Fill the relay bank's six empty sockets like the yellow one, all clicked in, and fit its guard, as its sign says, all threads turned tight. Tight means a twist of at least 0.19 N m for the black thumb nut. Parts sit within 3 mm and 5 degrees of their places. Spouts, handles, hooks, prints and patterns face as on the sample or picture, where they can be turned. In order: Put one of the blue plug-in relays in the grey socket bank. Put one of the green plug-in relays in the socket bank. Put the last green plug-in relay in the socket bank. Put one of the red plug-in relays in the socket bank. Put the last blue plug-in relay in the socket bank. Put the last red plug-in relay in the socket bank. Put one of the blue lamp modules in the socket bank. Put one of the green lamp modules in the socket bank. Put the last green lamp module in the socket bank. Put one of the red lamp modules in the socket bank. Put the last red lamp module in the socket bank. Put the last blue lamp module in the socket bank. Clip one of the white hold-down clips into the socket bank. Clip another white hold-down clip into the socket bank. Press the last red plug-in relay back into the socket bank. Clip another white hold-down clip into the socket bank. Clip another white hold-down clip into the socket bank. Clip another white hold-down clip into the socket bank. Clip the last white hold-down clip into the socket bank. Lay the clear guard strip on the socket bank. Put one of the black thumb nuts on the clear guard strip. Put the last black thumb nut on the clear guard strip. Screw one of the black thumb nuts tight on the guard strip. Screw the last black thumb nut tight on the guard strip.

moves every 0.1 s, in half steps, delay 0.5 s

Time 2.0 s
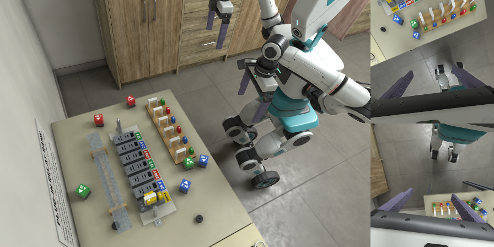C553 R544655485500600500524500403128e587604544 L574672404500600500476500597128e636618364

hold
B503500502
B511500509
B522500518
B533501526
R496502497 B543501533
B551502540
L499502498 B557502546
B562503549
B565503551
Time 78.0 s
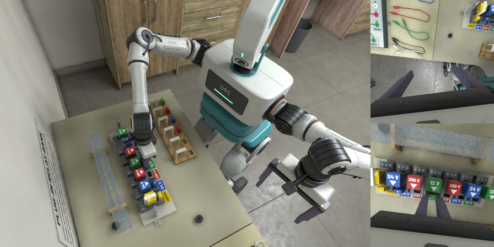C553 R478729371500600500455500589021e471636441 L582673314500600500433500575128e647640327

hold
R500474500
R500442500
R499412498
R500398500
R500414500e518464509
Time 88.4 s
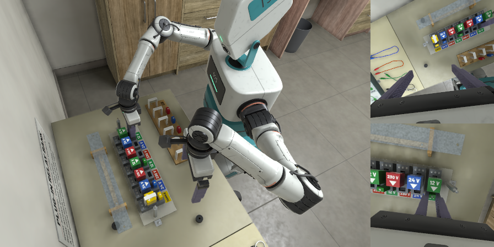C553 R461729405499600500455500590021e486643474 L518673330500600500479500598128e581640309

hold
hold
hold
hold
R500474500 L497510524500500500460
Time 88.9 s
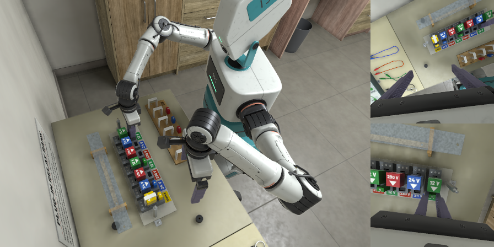C553 R460728405499600499455500590031e486643474 L517673330500600500479500598128e581640309

R501446506 L491520554500498500460
R505438540 L488530582500496500460
R511444580e504446579 L484540605500494500500
R514454607 L483544616502492499460
R519462621 L481544617503492501460
R521468629 L481544617503492501460
R521470630 L482544619503492501470e436450546
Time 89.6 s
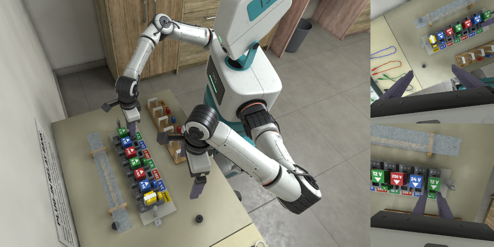C553 R461721407499600499455500589031e487637479 L516676337500600500478500598128e578638310

R521474633 L482544619503492501500e432448557
R521476633503500496500 L481544617503492501500e425452565
R521476633 L481544617503492501500e421460574
R520478631 L479544618503492501500e422466585
R521478633 L479546618503492501500e424474593
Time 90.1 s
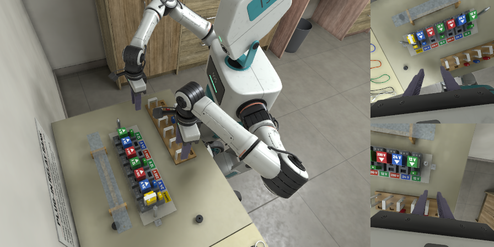C553 R465709438498600499455500589031e491627512 L511688368501600499471501596037e563625319

R521478633 L481546617503492501500e425482599
R521478633 L481548617503492501500e429492603
R520478631 L481550617504492503500e435502607
R520478631e561576572 L480552616502492504500e442512610
R519480625 L480554611501492502500e448520609
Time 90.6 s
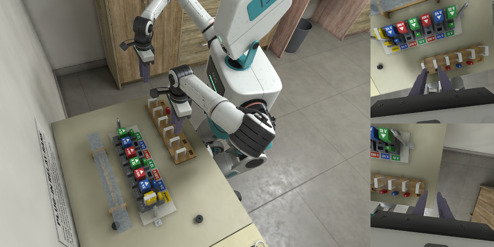C553 R470702473499600499455501589031e506630545 L506700400501600499464501593036e541614341

R514486598 L483558599503494501500e458528598
R510490564 L485556577e467530577
R505494531 L489542544
R501498511 L493526517
L496512502
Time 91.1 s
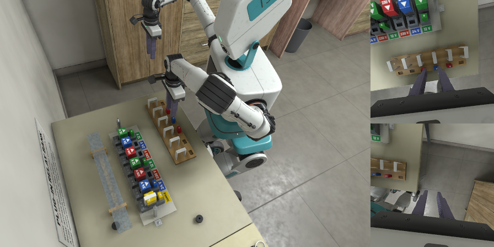C553 R476696509499600499455501589031e524649567 L502714431500600499457501590036e524616371

L498504501
hold
L500500500
hold
hold
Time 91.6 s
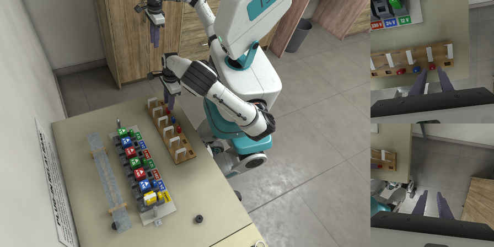C553 R477694520500600499455500589031e528654570 L499725445500600500455500589036e519621382

L500522500
L500540500
L500540500
L500528500500498500500
L502516499
hold
L500500500
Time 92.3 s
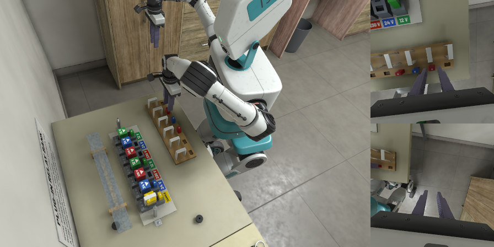C553 R477694521500600500455500590031e527654570 L499729445500600500455500589036e517623384

L498498501500500500476
hold
L500500500
hold
hold
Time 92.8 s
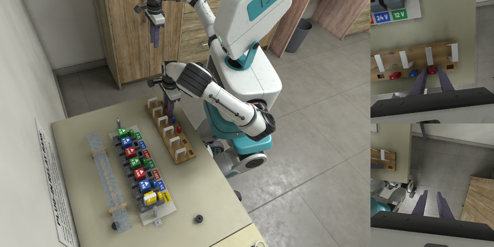C553 R477694521500600500455500589031e527654570 L499734445500600500454500589036e516624385

hold
hold
hold
L500484500
L499464498
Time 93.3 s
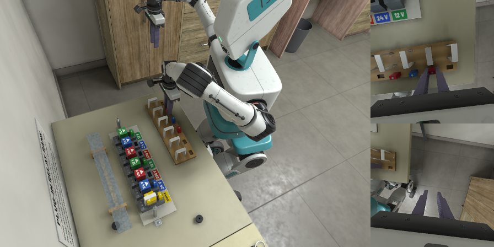C553 R477694521500600500455500590031e527654570 L499734445500600500454500589021e516625385

L498438496e520472481
L496416488e528464472
L487400471e530466453
L478402448e528472436
L465426422e525486425
L456456401e519500418
L454488391e513512419
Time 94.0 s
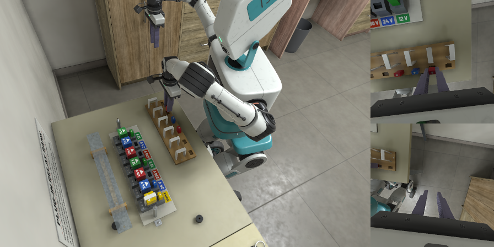C553 R477694521500600500455500590031e527654570 L499724444500600500454500589021e520619380

L452512388e511520425
L452526388e509526430
L453534389
L452540392
L455544397
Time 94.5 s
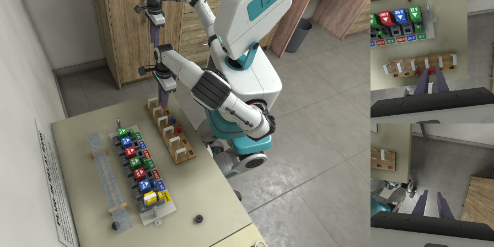C553 R477694520500600500455500590031e527654570 L489704422500600501454499589021e526616359

L462548412e503532462
L472552431
L484540463
L494526488e493518490
Le495512494
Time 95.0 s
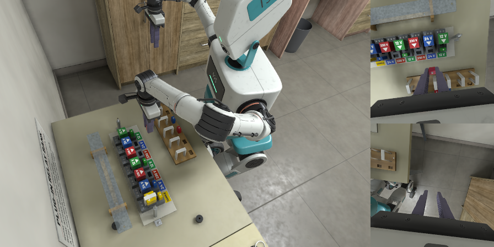C553 R477694520500600500455500590031e528654570 L477713394501600501455499589021e528626341

L501504502
L501500502
hold
hold
L501504502
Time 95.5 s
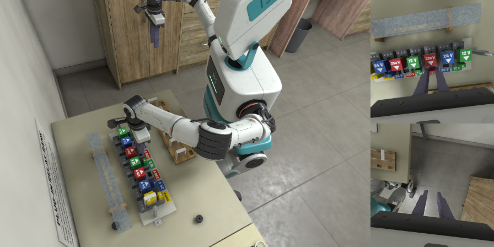C553 R477694521500600500455500590031e527654570 L472723382500600500455500589021e527632337

L504510503
L504512503
L500512500
L500514500
L500518500
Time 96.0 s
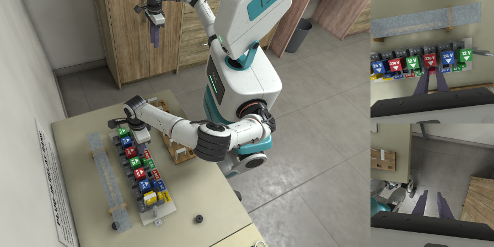C553 R477694521500600500455500590031e527654570 L473724382500600500454500589021e527632337

L500520500
L500528500
L500538500
L502544499
L502544499e493522495
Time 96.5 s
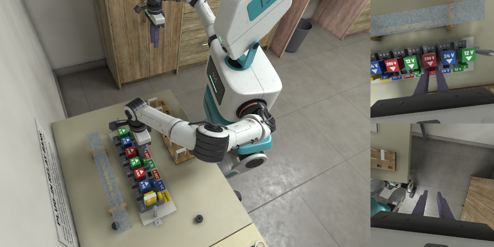C553 R477694521500600500455500589031e527654570 L473726383500600500454500589021e526633336

L505542502e493522495
hold
hold
L508542503
L508546503
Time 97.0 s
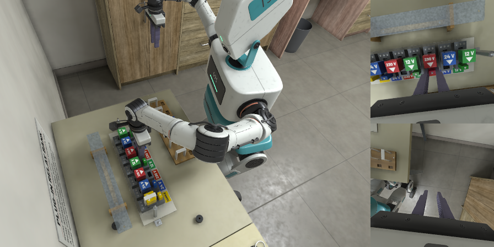C553 R478694521500600500455500590031e527654570 L472727382499600500454500589021e526635336

hold
hold
hold
L512538505
hold
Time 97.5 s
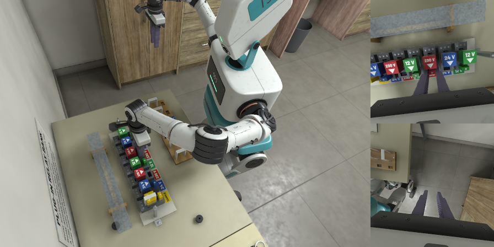C553 R478694521500600500455500590031e527654570 L472728382498600499454500589021e526636336

L512542505
L512546505
hold
L514542506503500496500
hold
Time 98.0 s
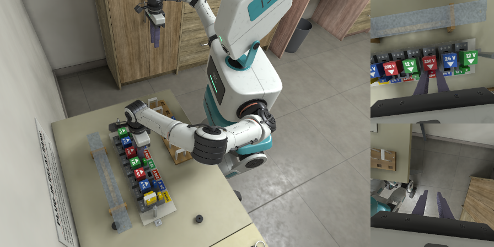C553 R478694521500600500455500590031e527654570 L471729382498600499454500589021e525636336

hold
L514542506
L514546506
hold
L517542507
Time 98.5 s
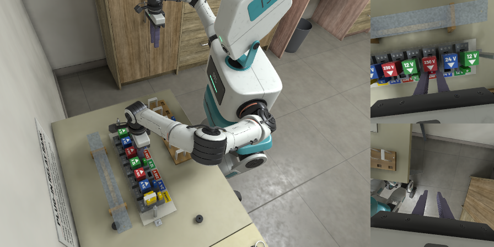C553 R478694521500600500455500590031e527654570 L471730382498600499455500589021e525636336

hold
hold
L515546508
L515550508
hold
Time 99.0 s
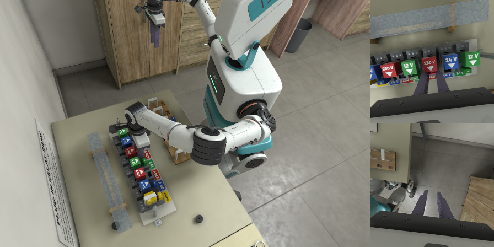C553 R478694521500600500455500590031e527654570 L471731382498600499455500589021e525637336

hold
L509526504501500497500
L503506501500500500500
L500502500
hold
L500500500
hold
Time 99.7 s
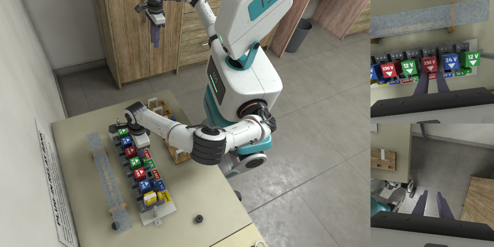C553 R478694521500600500455500590031e527654570 L471731382498600499454500589021e525637336

hold
L490492494483500533500e516478496
L481480489468500561500e525454505
L482480491473500557500e515466508
L481482494484500535500e504492503
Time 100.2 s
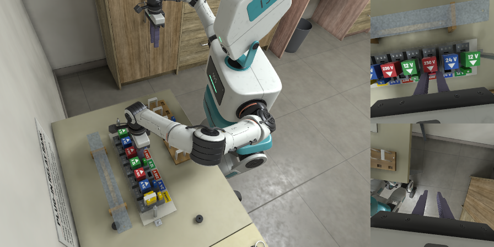C553 R477694521500600500455500590031e527654570 L471731382498600499454500589021e525637336

L483486493492500520500e500502500
Le501502497
hold
hold
L487494496
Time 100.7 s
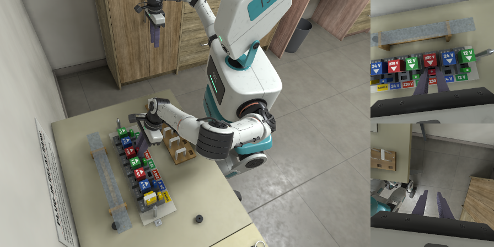C553 R478694521500600500455500590031e527654570 L470728381464591481455500589021e528631337

hold
hold
L495492498497498508500
L502492504496498513500
L505496504
L506500504497500504500
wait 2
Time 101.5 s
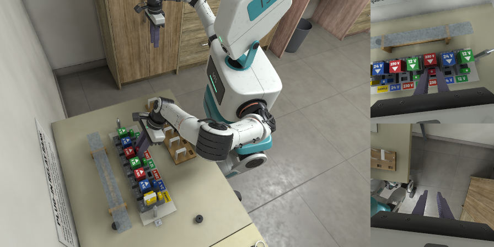C553 R477694521500600500455500589031e527654570 L469727381461590480455500589021e528631337

hold
hold
hold
L502506499498500501500
L504512500499500503500
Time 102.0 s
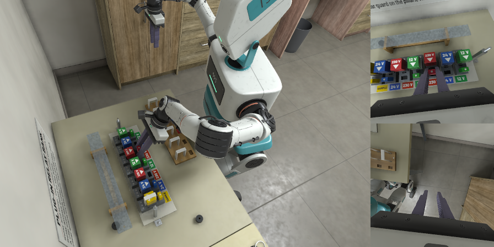C553 R477694521500600500455500590031e527654570 L470726381456587478454500589021e528630338

L503514501499500503500
L500514500
L500516500
L500518500
L499524498
L499534498e487528493
L499542498e486538489
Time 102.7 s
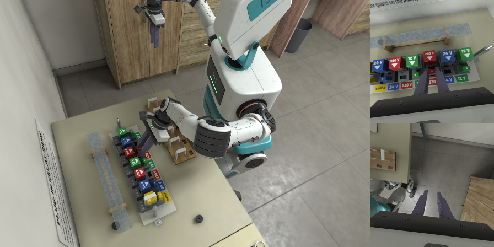C553 R477694521500600500455500590031e527654570 L471729381455586477454500589021e527631338

L499550498e484540490
L499552498e485536492
hold
hold
L499528498503500496500
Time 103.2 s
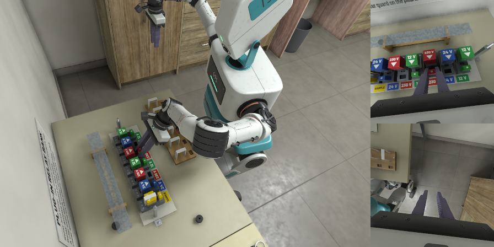C553 R478694521500600500455500589031e527654570 L471729381453585475454500589021e525633338

L500506500500500500500
L500502500
L500500500
hold
hold
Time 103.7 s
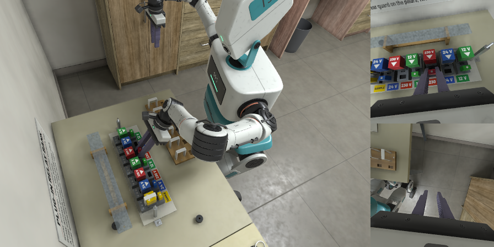C553 R478694521500600500455500590031e528654570 L471729381452584475454500589021e525635337

L500490500501500497500
L501482502503500496500
L501484502503500496500
L500492500
L500496500
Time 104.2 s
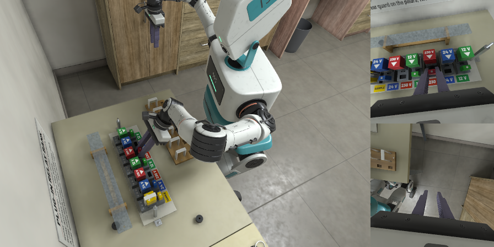C553 R477694521500600500455500590031e527654570 L471729381452584475454500589021e525634337

hold
hold
hold
hold
L499510498502500499500
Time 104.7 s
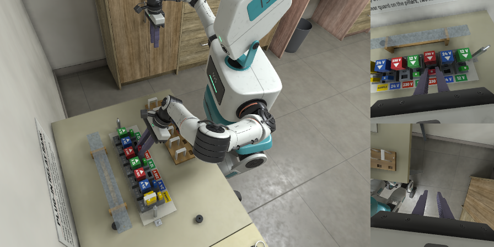C553 R477694521500600500455500590031e527654570 L471726382454586476454500589021e527633336

L496518497
L496516497
hold
L500502500
hold
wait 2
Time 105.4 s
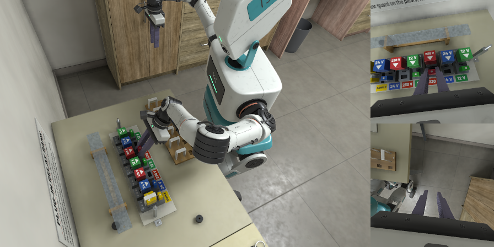C553 R477694520500600500455500590031e527654570 L471728381455586477454500589021e526634336

L500502500
L500504500
L500508500
L500508500
L499508498
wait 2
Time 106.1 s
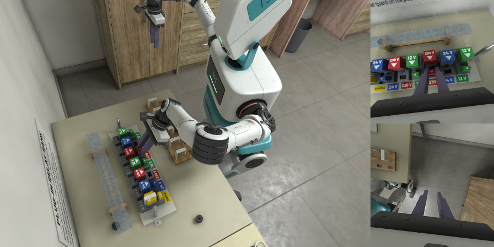C553 R477694521500600500455500590031e527654570 L471729381454586477454499589021e526635336

hold
L498508496
L496508497
L497508499
hold
L498508501
hold
L500506500
L502508499
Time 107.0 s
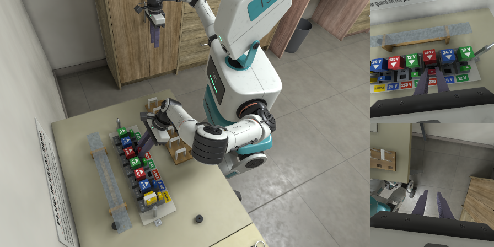C553 R478694521500600500455500590031e527654570 L471729381454586477454500589021e526635336

hold
L501508497
L503508496
L502508495
L499508494
hold
L497508495
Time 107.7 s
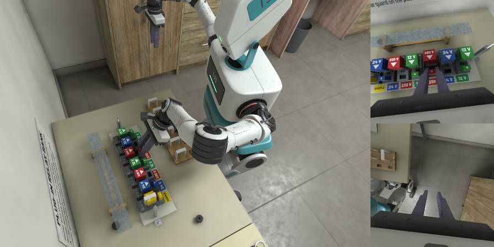C553 R477694521500600500455500590031e527654570 L471729381454586477454500589021e526635336

hold
L495508494
L494508496
hold
L495508498
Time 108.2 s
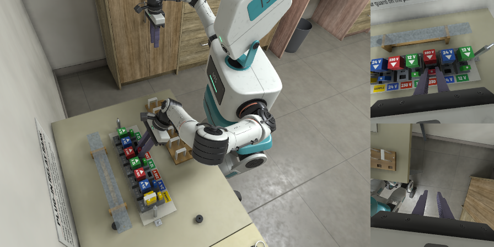C553 R478694521500600500455500590031e527654570 L471729381454586477454499589021e526635336

L493508499
L494506501
L495506503
L496506505
L497506504
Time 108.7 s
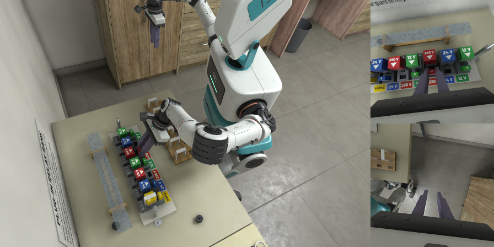C553 R478694521500600500455500589031e527654570 L471729381455586477454500589021e526635336

L498508505
L501506506
L503508505
hold
L504508503
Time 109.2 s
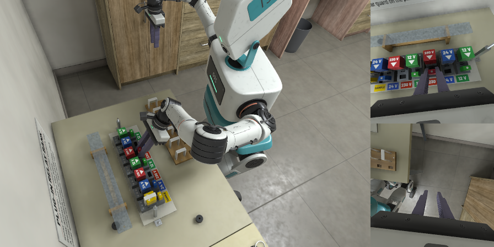C553 R478694520500600500455500589031e527654570 L471729381455586476454500589021e525635336

L506508504
L507508501
L506508499
L508508498
L507508496
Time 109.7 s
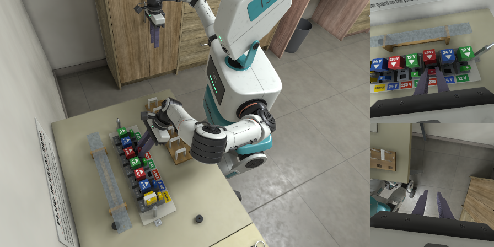C553 R477694521500600500455500590031e527654570 L471729382454585476454500589021e525635336

L506510495
L505510493
L504510491
L504510489
L502510490
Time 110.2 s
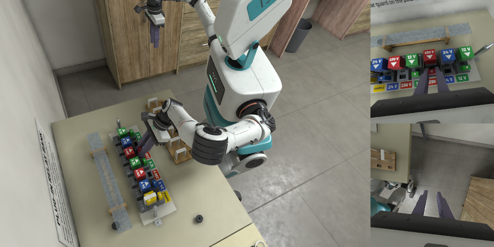C553 R477694521500600500455500590031e527654570 L471729381453585477454499589021e526635336

L499510489
L498510487
L496510488
L494510488
L493508490
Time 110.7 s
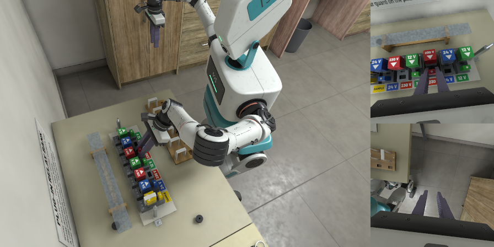C553 R478694521500600500455500590031e528654570 L471729381453586478455498589021e527635335

L494508492
L495508496
L498508496
L500508500
L503508501
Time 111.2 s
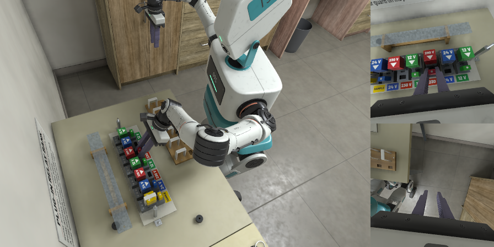C553 R478694521500600500455500589031e527654570 L471729381455586478455499589021e527635335

hold
L503508501
hold
L504508503
L502508504
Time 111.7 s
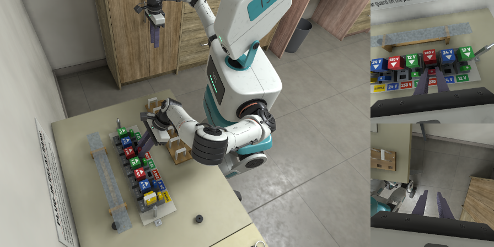C553 R477694520500600500455500589031e527654570 L471729381454586477454500589021e526635336

hold
L503510505
L502508508
L503508510
L504508512
L505508513
L505508515
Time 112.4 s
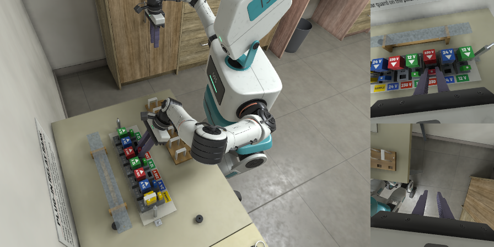C553 R477694520500600500455500589031e527654570 L471729381454585476454500589021e525635336

L507508514
L507508510503504496500
L505510506501502497500
L505508502499500498500
L504508500499500498500
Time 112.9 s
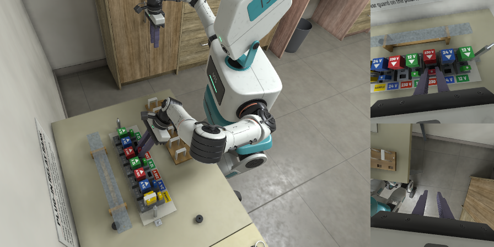C553 R477694520500600500455500589031e527654570 L471729382454585475453501588021e525635337

L504504498
L503502496501498497500
hold
L501506497
hold
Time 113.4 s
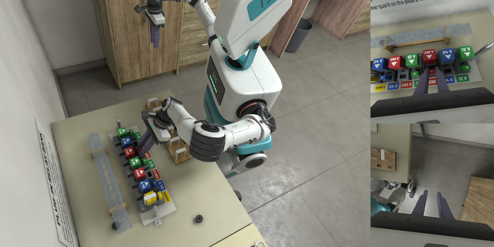C553 R477694521500600500455500590031e528654570 L471729382453584474453502588021e524635338

L501508497500500500500
hold
L503508496
L505508497
hold
L507510496
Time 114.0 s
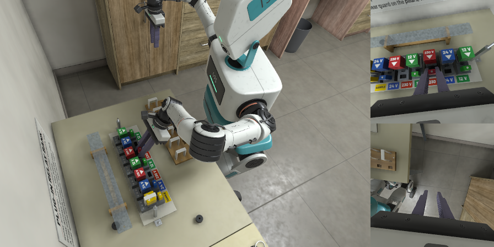C553 R477694521500600500455500590031e527654570 L471729381453585474453501588021e525635338

L510510497
L512510496
L513510495
L514510493
L519510493
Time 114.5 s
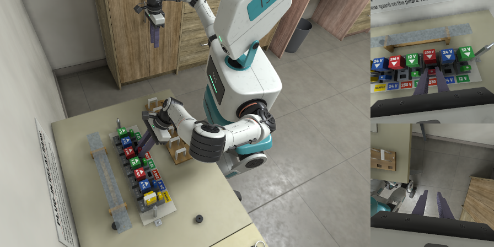C553 R477694521500600500455500590031e527654570 L471729381452584474453501588021e525635337

hold
L513512495498500492500
L507514496499502494500
L502514499
L500512500498502496500
